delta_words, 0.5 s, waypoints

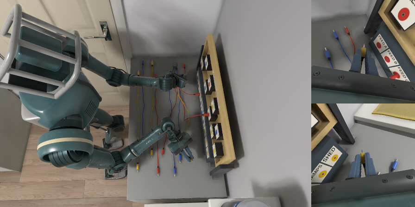R 139 1086 222, 52 61 -60, -76 1 -65, 11. L 130 1070 679, 49 63 60, 81 -9 -58, 11. Base. Camera 1173, -2 90 43, 100 3 0

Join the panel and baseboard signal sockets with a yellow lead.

R left 10 up 38 away 50 ccw 20 close 11 L left 4 up 74 near 92 tipnear 6 cw 19 tipright 4 close 11 B501500500
